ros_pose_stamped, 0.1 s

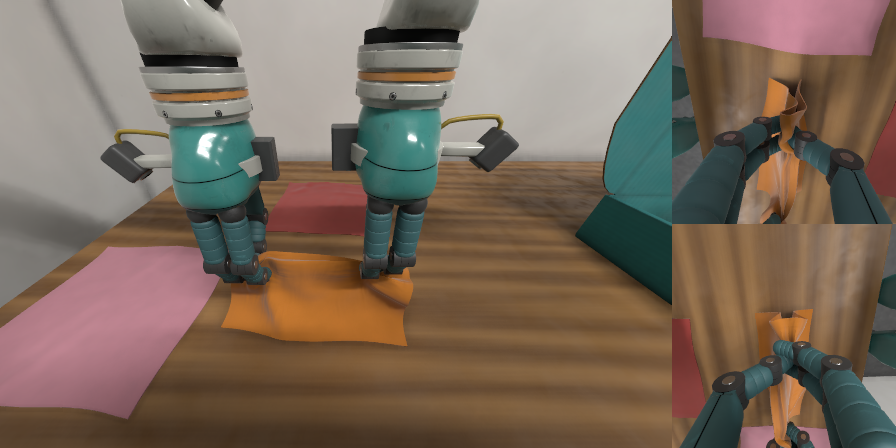R 366 -44 889, 1 -1 -100, -100 0 -1, 0, tips 0 2 142, 12 -2 144, -12 4 147. L 368 89 879, -1 0 -100, 100 0 -1, 0, tips 0 8 146, 12 -2 147, -12 -4 147. Base. Head 0 35. Camera 196 0 1055, 82 0 -57, 0 -100 0
right_pose: {position: {x: 0.3663, y: -0.0440, z: 0.8894}, orientation: {x: -0.707, y: 0.707, z: -0.007, w: 0.003}}
right_gripper: {position: 0.0000}
right_thumb: {thumb_x: 0.0000, thumb_y: 0.0020, thumb_z: 0.1424}
right_index: {index_x: 0.0115, index_y: -0.0022, index_z: 0.1441}
right_middle: {middle_x: -0.0115, middle_y: 0.0040, middle_z: 0.1472}
left_pose: {position: {x: 0.3684, y: 0.0886, z: 0.8791}, orientation: {x: -0.708, y: -0.706, z: 0.001, w: 0.002}}
left_gripper: {position: 0.0000}
left_thumb: {thumb_x: 0.0000, thumb_y: 0.0077, thumb_z: 0.1456}
left_index: {index_x: 0.0115, index_y: -0.0024, index_z: 0.1468}
left_middle: {middle_x: -0.0115, middle_y: -0.0043, middle_z: 0.1470}
base: {forward: 0.0000, left: 0.0000, turn_left: 0.000}
head: {pan: -0.002, tilt: 0.611}

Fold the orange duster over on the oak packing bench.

right_pose: {position: {x: 0.3658, y: -0.0434, z: 0.9062}, orientation: {x: -0.707, y: 0.707, z: -0.007, w: 0.003}}
right_thumb: {thumb_x: 0.0000, thumb_y: 0.0193, thumb_z: 0.1309}
right_index: {index_x: 0.0115, index_y: -0.0143, index_z: 0.1371}
right_middle: {middle_x: -0.0115, middle_y: -0.0158, middle_z: 0.1357}
left_pose: {position: {x: 0.3684, y: 0.0885, z: 0.8942}, orientation: {x: -0.708, y: -0.706, z: 0.002, w: 0.003}}
left_thumb: {thumb_x: 0.0000, thumb_y: -0.0171, thumb_z: 0.1303}
left_index: {index_x: 0.0115, index_y: 0.0173, index_z: 0.1355}
left_middle: {middle_x: -0.0115, middle_y: 0.0158, middle_z: 0.1355}
base: {forward: 0.0000, left: -0.0002, turn_left: 0.000}
